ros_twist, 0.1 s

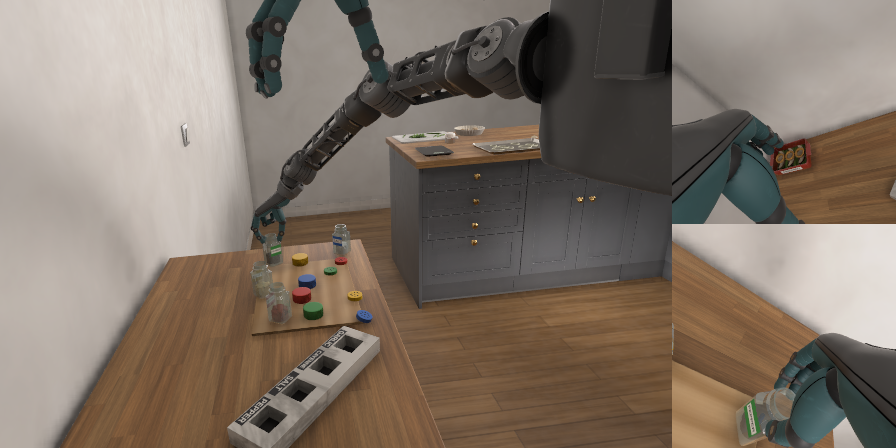R 300 -858 105, -1 -1 -100, 88 -47 0, 31, tips 15 24 124, 24 70 125, 6 71 125, -10 42 58. L 455 -59 573, 0 0 -100, -100 0 0, 96, tips 15 12 123, 21 -106 124, 4 -106 125, -13 -107 122. Base. Camera 639 349 591, -39 -85 -35, -90 43 -6

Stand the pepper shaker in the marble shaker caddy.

right_twist: {linear: {x: 0.032, y: 0.090, z: 0.206}, angular: {x: -0.01, y: 0.00, z: 0.85}}
right_gripper: {position: 0.017}
right_thumb: {thumb_x: 0.000, thumb_y: 0.000, thumb_z: 0.000}
right_index: {index_x: 0.000, index_y: 0.000, index_z: 0.000}
right_middle: {middle_x: 0.000, middle_y: 0.000, middle_z: 0.000}
right_ring: {ring_x: 0.000, ring_y: 0.006, ring_z: -0.011}
left_twist: {linear: {x: 0.000, y: 0.000, z: 0.000}, angular: {x: 0.00, y: 0.00, z: 0.00}}
left_gripper: {position: 0.096}
left_thumb: {thumb_x: 0.000, thumb_y: 0.000, thumb_z: 0.000}
left_index: {index_x: 0.000, index_y: 0.000, index_z: 0.000}
left_middle: {middle_x: 0.000, middle_y: 0.000, middle_z: 0.000}
left_ring: {ring_x: 0.000, ring_y: 0.000, ring_z: 0.000}
cmd_vel: {linear: {x: 0.000, y: 0.000}, angular: {z: 0.00}}
